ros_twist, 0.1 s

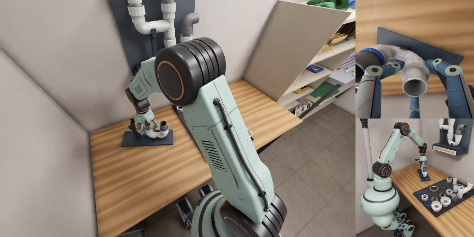R 484 132 118, -1 0 -100, 60 80 -1, 51, tips 0 -32 146, 30 16 146, -30 17 146. Base. Camera 41 174 708, 56 -30 -78, -47 -88 0

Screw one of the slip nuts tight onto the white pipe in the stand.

twist: {linear: {x: 0.000, y: 0.000, z: 0.000}, angular: {x: -0.04, y: 0.03, z: -2.22}}
gripper: {position: 0.036}
thumb: {thumb_x: 0.000, thumb_y: 0.000, thumb_z: 0.000}
index: {index_x: 0.000, index_y: 0.000, index_z: 0.000}
middle: {middle_x: 0.000, middle_y: 0.000, middle_z: 0.000}
cmd_vel: {linear: {x: 0.000, y: 0.000}, angular: {z: 0.00}}
